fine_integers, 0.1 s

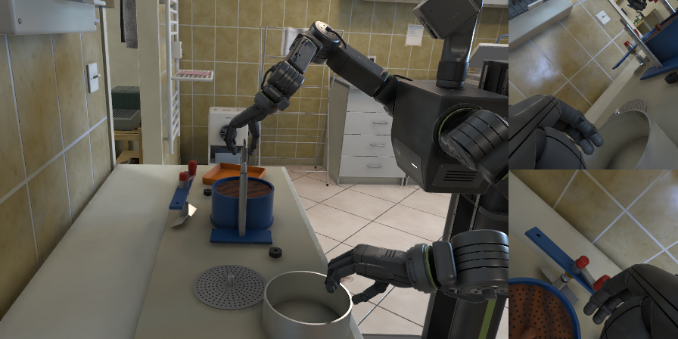R 542 11 987, 0 0 -100, 100 0 0, 25, tips 13 21 104, 18 59 105, 3 58 106, -11 59 103, -24 61 92. L 369 450 897, 40 -24 -89, -78 43 -47, 25, tips 12 -20 104, 18 -58 106, 4 -58 105, -11 -59 102, -23 -65 92. Base. Camera 538 997 1275, -3 -95 -32, -100 1 4
54181,1056,98673,22218,22161,-17,2508,1262,2068,10418,1774,5852,10510,336,5821,10554,-1070,5948,10259,-2361,6088,9170,36942,44974,89655,-14444,24519,-6171,2535,1247,-1986,10444,1766,-5773,10559,393,-5789,10535,-1085,-5905,10247,-2319,-6476,9179,0,0,0

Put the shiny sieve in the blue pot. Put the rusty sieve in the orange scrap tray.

53626,3664,95344,22220,22204,53,2599,1268,1995,10428,1771,5845,10517,338,5810,10543,-1073,5969,10261,-2354,6156,9170,40579,42475,91709,-16064,24249,-5037,2553,1256,-2031,10423,1766,-5741,10560,396,-5773,10555,-1083,-5959,10244,-2323,-6116,9180,-9,-2,-2
